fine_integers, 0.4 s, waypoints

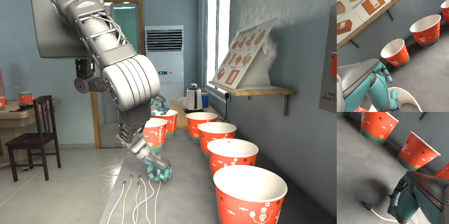R 276 -189 3, 0 0 -100, 98 -21 0, 0, tips 18 39 104, 19 56 107, 7 45 63, -10 43 56. L 346 123 191, 0 1 -100, -96 30 0, 12, tips 17 -28 106, 18 -65 108, 6 -44 74, -10 -41 66. Base. Camera 101 -958 453, 26 94 -21, 96 -27 -2
27627,-18894,328,24414,19717,56,0,1818,3936,10447,1871,5618,10661,657,4474,6281,-1011,4302,5603,34640,12318,19062,-18634,25257,84,1169,1729,-2801,10620,1766,-6547,10806,613,-4394,7386,-1012,-4050,6614,0,0,0

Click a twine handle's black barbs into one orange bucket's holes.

28564,-18235,5921,23638,20555,61,0,2010,5464,9396,2274,3969,9572,656,4477,6273,-1007,4268,5684,34651,12313,19062,-18633,25255,85,1155,1789,-2825,10674,1766,-6527,10806,658,-4318,7475,-1012,-4047,6550,7,-1,0
